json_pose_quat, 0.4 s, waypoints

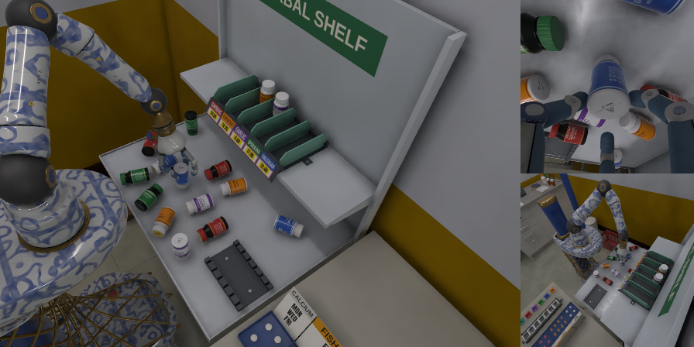R 437 87 836, 11 -27 -96, 99 -8 14, 55, tips 0 -32 147, 30 17 147, -35 20 146. Base. Camera 142 -658 1728, 42 50 -76, 81 -59 5
{"arm": {"position": [0.437, 0.087, 0.836], "rotation": [0.140, 0.734, 0.663, -0.048], "gripper": 0.055, "thumb": [0.000, -0.032, 0.147], "index": [0.030, 0.017, 0.147], "middle": [-0.035, 0.020, 0.146]}, "base": [0.000, 0.000, 0.000]}

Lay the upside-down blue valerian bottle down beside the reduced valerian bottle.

{"arm": {"position": [0.521, 0.156, 0.838], "rotation": [0.280, 0.797, 0.516, -0.145], "gripper": 0.040, "thumb": [0.000, -0.028, 0.146], "index": [0.026, 0.012, 0.146]}}
